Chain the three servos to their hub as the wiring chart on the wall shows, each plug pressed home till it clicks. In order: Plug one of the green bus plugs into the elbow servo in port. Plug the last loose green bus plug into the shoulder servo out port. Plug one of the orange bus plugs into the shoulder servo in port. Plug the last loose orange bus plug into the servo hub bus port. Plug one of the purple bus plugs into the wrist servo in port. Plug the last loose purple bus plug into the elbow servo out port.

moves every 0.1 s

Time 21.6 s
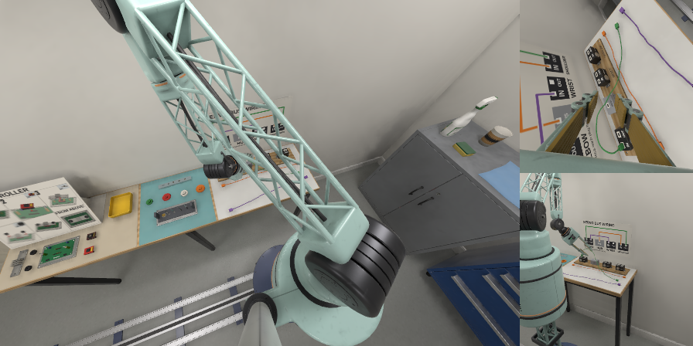C558 R484697388530574560479566428044e440519356 E483558

R551505501492496472500
R551508502489497472500
R552511503487498473500
R551514503485499475500
R550516504483500476500
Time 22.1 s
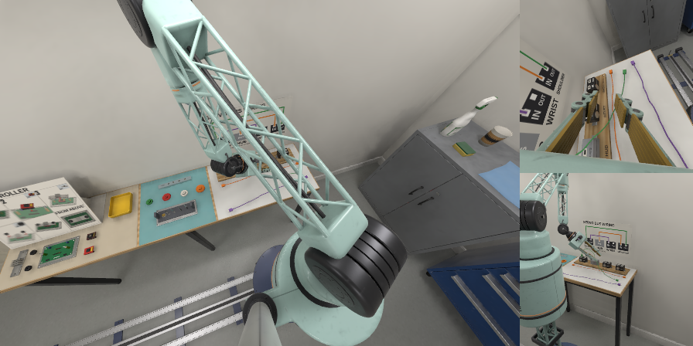C558 R511702389559566548514550414044e445531369 E483558

R547519504481502478500
R542522504479503481500
R537524505479503485500
R532527505481504489500
R525526504486503493500
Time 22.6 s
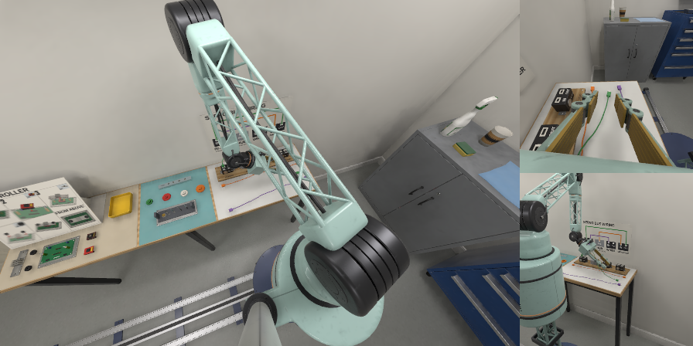C558 R533714391579557521520508402044e458548386 E483558

R516523503492502496500
R509517501497501499500
hold
hold
hold
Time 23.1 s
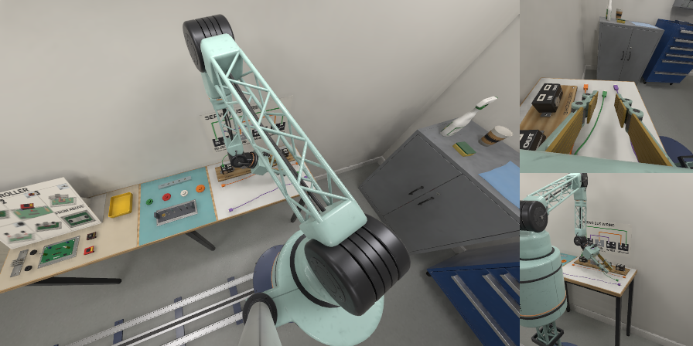C558 R538721392582556515517500402044e462556391 E483558

hold
R508507504500501500500
R515513508500503500500
R521518510500504500500
R522518507500503500500
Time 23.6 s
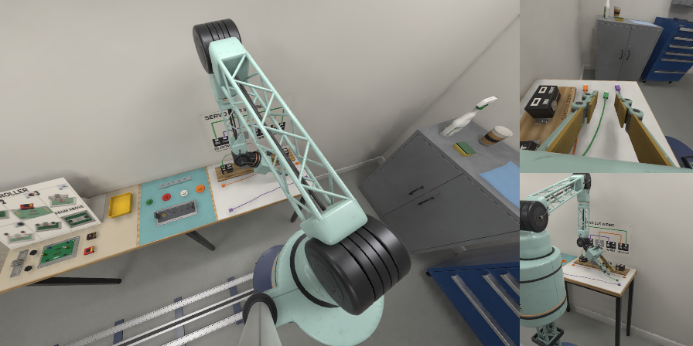C558 R543725395582556511514500401044e468561396 E483558

R521517504500502500500
R518515504500502500489
R515512502
R512510502501500500500
R510508501
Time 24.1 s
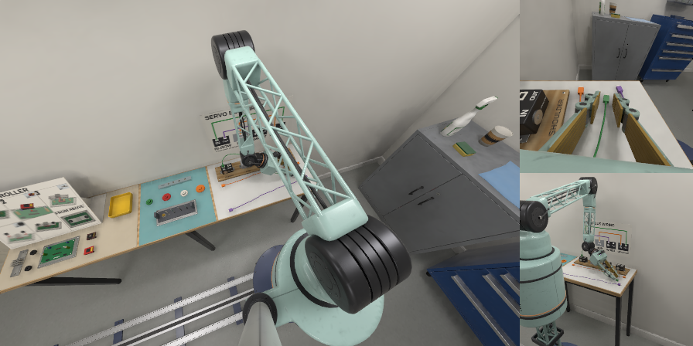C558 R552733397583555508510500400033e477569402 E483558

R508507501
R505504500
hold
hold
R500501500500500500467
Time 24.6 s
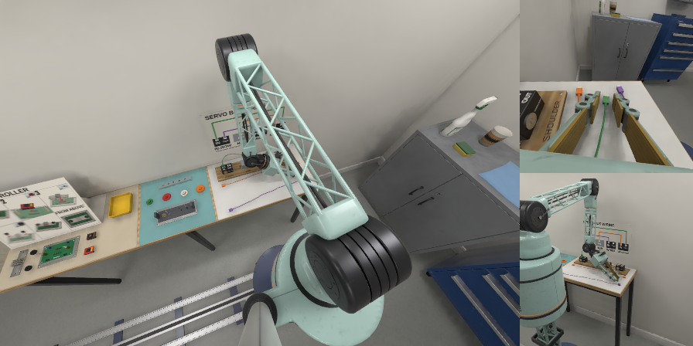C558 R555735397583555509510500401033e478571403 E483558

hold
R500500501
hold
R500500500
hold
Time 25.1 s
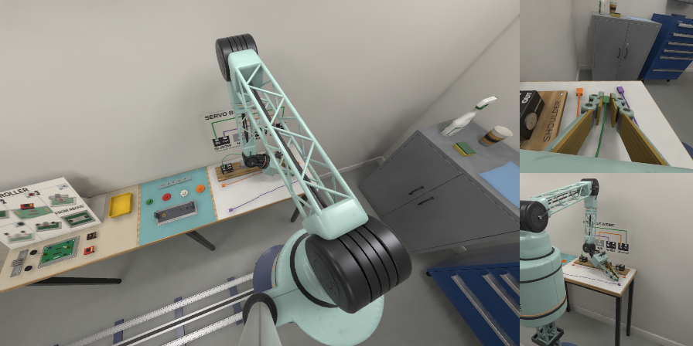C558 R555735397583555508510500401015e479571403 E483558

R499498500
R497487500
R495476499
R494474499
R495478499
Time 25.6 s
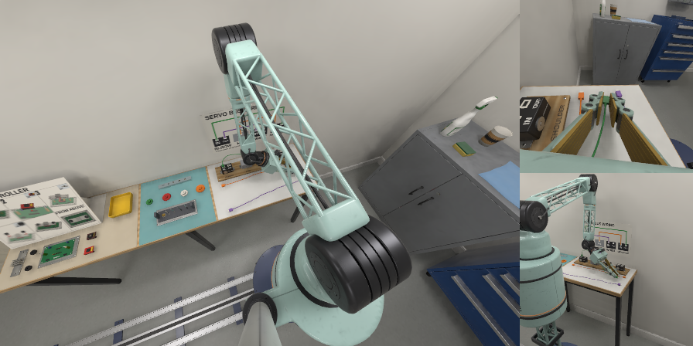C558 R553727397582556509511501401014e478562401 E483558

R498487500
hold
hold
hold
hold
